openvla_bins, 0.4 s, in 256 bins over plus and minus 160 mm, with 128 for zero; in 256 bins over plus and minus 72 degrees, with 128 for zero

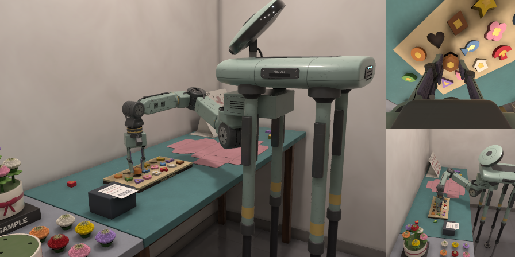R -238 162 1468, 2 98 22, 93 -10 34, 34. Base. Camera 1331, -2 -98 -22

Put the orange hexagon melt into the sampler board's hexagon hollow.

128 134 130 128 129 128 63 128 128 128
